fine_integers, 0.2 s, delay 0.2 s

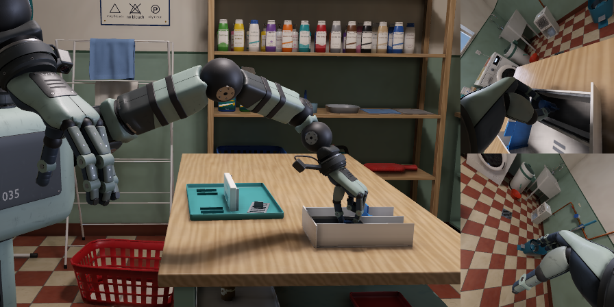R 510 -223 283, 0 0 -100, 100 0 0, 81, tips 13 -10 103, 18 89 104, 3 90 105, -11 90 102. L 539 520 52, -2 -1 -100, -100 5 2, 6, tips 13 -25 104, 13 -51 105, 6 -37 55, -9 -34 50. Base. Camera 936 -590 419, -53 83 -19, 84 54 1
51047,-22257,28262,-22210,-22207,37,8060,1254,-1037,10329,1775,8899,10427,331,8962,10528,-1055,8990,10218,53921,51968,5208,21527,-22600,-142,611,1320,-2543,10422,1310,-5127,10512,551,-3701,5480,-874,-3358,4998,0,0,0

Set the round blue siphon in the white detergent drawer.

51042,-22251,28260,-22206,-22205,22,8060,1251,-1032,10330,1776,8896,10428,329,8961,10529,-1056,8988,10219,53933,51947,4898,21528,-22609,-142,0,1370,-2793,10372,1360,-4927,10462,544,-3700,5467,-876,-3356,5007,4,6,3
